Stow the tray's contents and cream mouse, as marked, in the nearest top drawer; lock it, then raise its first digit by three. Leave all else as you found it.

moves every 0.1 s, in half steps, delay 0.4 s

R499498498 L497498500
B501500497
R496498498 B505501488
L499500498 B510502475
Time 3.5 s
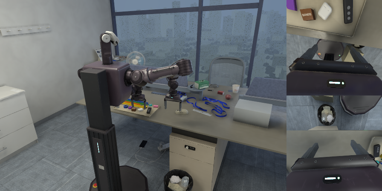C523 R548681611500600500410500543110e555577546 L477693650500600500590500457110e398669620

B514503463
B518503454
B522503445
B525504437
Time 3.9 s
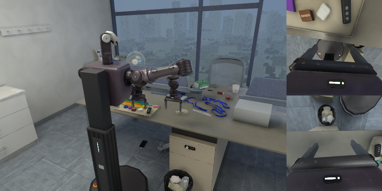C523 R549681609500600500411500545110e555577545 L479692650500600500589500454110e399669621

B526504431
B528504427
B529504426
B529504426
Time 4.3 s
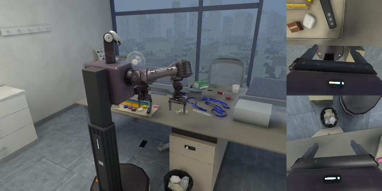C523 R556681598500600500419500559110e552577535 L494693649500600500581500441110e408669632

B527504428
B526504432
B524504438
B521504446
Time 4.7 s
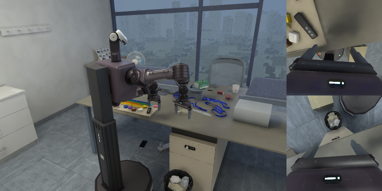C523 R563681580500600500434500575110e545577519 L514693644500600500566500425110e426669646

B517503454
B513502465
B509502476
B505501488
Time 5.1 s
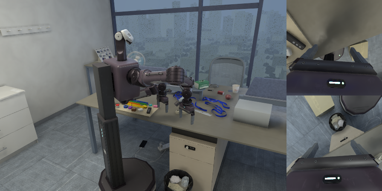C523 R566681563500600500451500587110e535577506 L531693635500600500549500413110e446669656

hold
hold
hold
hold
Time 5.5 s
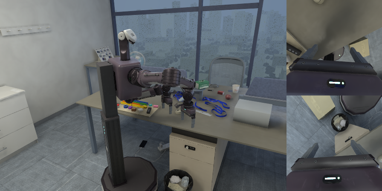C523 R566681554500600500460500592110e529577500 L538693630500600500540500408110e457669659

L500498503
R500502503502496496500 L503496513502498499500
R498504507506492492500 L508490525505496496500
R496506508511490488500 L519482544506494492500
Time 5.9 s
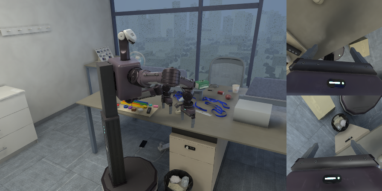C523 R565681554500600500460500592110e529577500 L538693630500600500540500408110e458669659

R499508511511486485500e467528473 L527476564511490488500
R500510516514482483500e473484489 L530472571513488487500
R500512516516482482500 L530468577511490485500
R498512517519480479500 L530464577511490485500
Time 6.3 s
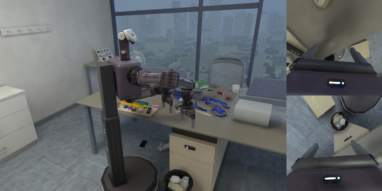C523 R566682555504600504456498590110e527579498 L540691634502600502542502409110e459669660

R497514515519480479500 L530460577511488485500
R499514514519480476500 L528454578513486484500
R499514514519478476500 L527452579513486484500
R499512514521478478500 L524448576511488485500
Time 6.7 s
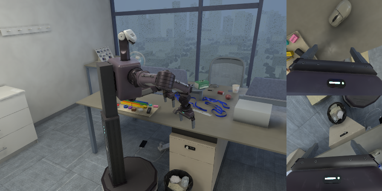C523 R566684558514598515446495584110e520579494 L546686648510599511549504413110e462668669

R500512516521478478500 L523446575513488484500
R500512516519478476500 L519444573513488484500
R497512515519478476500 L516440573513488484500
R496514517519480479500 L515436571512488483500
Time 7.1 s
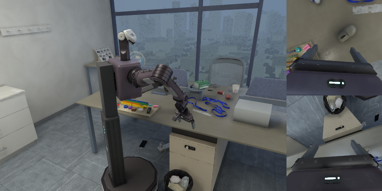C523 R566688561526591532432494573110e516571495 L553676665519596521558506419110e465666678

R497516518519480479500 L512434568512490483500
R495544522513486484500 L508432566510490484500
R492580528 L505430566510488484500
R493598529 L503428563512488483500
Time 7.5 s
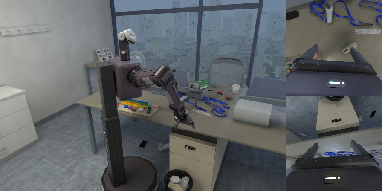C523 R567691564534580550420496559110e516574494 L557664682528590533566507425110e469662688

R492602525 L500428562512488483500
R492602522 L497426559512488483500
R491602520 L493422558512490483500
R494594518 L491422555510490481500
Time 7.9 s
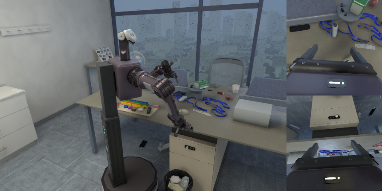C523 R566705570536571561414500551110e518589492 L560647698537582544573503432110e471657696

R494586515 L488420554510488481500
R495562512 L485420551510488481500
R496536508 L483420548512490483500
R498516504 L477418545512490483500
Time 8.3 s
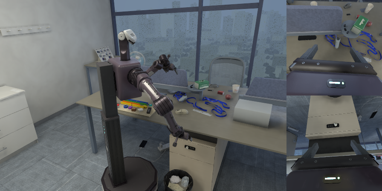C523 R565728575536570561414500551110e517615493 L560630711543572554579499439110e472651703

L473416543512490480500
L472416541512490480500
L471418540510490481500
L467418535510490481500
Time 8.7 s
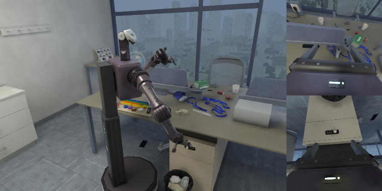C523 R564740577536571561414500551110e515629498 L557612722547561563583492445110e473645710

L463418533510490481500
L459418532510490481500
L456418529510490481500
L454418525512490480500
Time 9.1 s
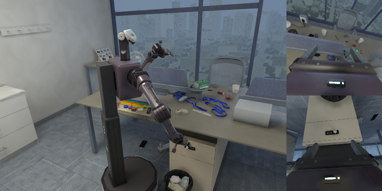C523 R564741577536571561414500551110e515629498 L551594731550548572586484451110e472638717

L451420522512490480500
L447420521510490481500
L444422517510490481500
L442424514512490480500
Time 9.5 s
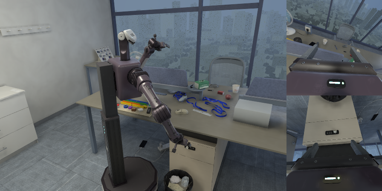C523 R564741577536571561414500551110e515629498 L542575738551534579586475456110e471631722

L441424513512490480500
L438426510512490480500
L435428507512490480500
L431430505512492480500
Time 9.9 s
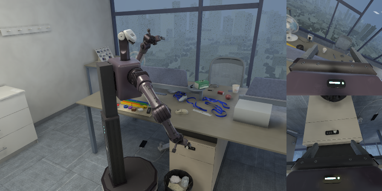C523 R564741577536571561414500551110e515629498 L532560741549522585585467459110e469624727

L429432502512492480500
L428436497512490480500
L425438494511490478500
L424440493511490478500
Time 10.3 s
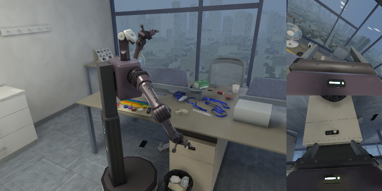C523 R564741577536571561414500551110e515629498 L519543743544507589582458462110e465617731

L421442490512490480500
L420446488512490480500
L418450485512490480500
L419454484512492483500
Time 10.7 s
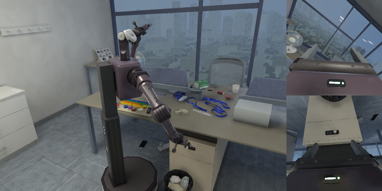C523 R564741577536571561414500551110e515629498 L503529743538492592577448464110e461610734

L426458483512492483500
L443468487509492485500
L462480492505496491500
L482490497502498496500
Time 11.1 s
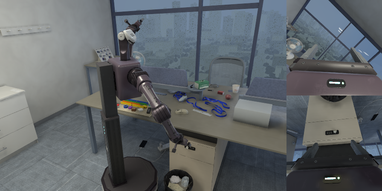C523 R564741577536571561414500551110e515629498 L483515740528477593571439464110e456604736

hold
hold
hold
hold
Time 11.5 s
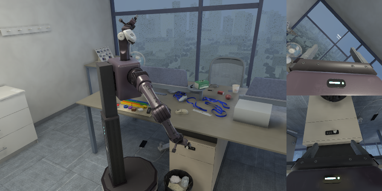C523 R564740577536571561414500551110e515629498 L473510737521470593566435463110e453600737

hold
L494498499
R496498498 L493498498
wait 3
R500502500 L497502500
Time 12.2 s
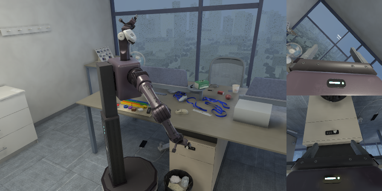C523 R564740577536571561414500551110e515629498 L473509737521470593566435464110e453600737

R500510500e501512502 L497510500e500514500
R498522501e501524502 L497522500e500526500
R497534500e501536502 L497534500e500538500
R499544498e500546503 L497546500e497548500
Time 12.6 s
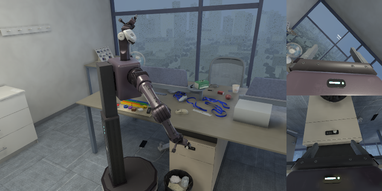C523 R564740577536571561414500551110e515629498 L472509737521470593566435464110e453600737

R500550500e498552504 L497552500e494554499
R498548501e498550504 L496548498e494550499
R497538500e500540500 L496538498e498540501
R499538498e502540499 L497538500e498540501
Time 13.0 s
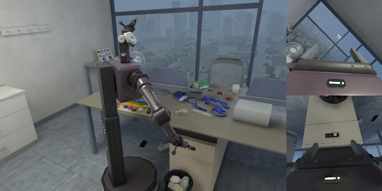C523 R564747577536571561414500551110e515634499 L472516737521470593566435464110e453605737

R499542498e501544502 L497542500e497544500
R500540500e501542502 L497540500e500542500
R500538500e500540500 L497538500e500540500
R499536498e500538500 L497536500e500540500
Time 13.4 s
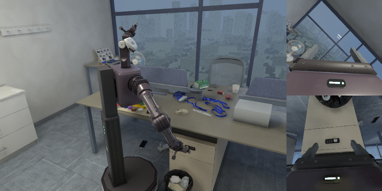C523 R564757577536571561414500551110e515645499 L472526737521470593566435464110e453616737

R497536500e500538500 L497536500e498538501
R500534500e502538499 L497536500e500538500
R500528500e502532496 L497528500e504532499
R500514500e502520496 L496516498e504518499
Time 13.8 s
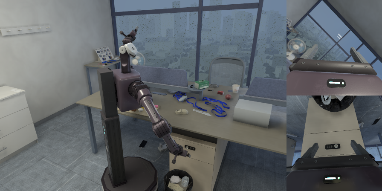C523 R564766577536571561414500551110e515654499 L472534737521470593566435464110e453625737

R497504500 L496504498e501510502
hold
hold
hold
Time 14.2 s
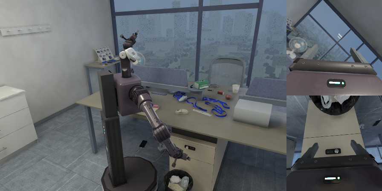C523 R564774577536571561414500551110e515662499 L472543737521470593566435464110e453633737

hold
R504500507500500500460
R508498519500500500460
R517498536500500500460
R525500549
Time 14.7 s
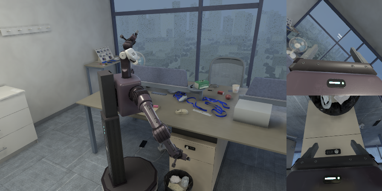C523 R564774577536571561414500551110e515662498 L472543737521470593566435464110e453634737

R534498563500500500460
R535498570500500500460
R531498563499498498461
R525498549
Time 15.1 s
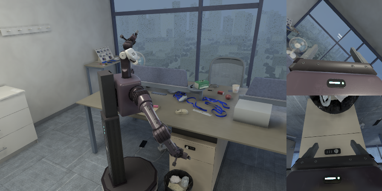C523 R566774582536571561414500551102e516665500 L472543737521470593566435464110e453633737

R518498534500500500500
R514498527
R512500521
R508500516
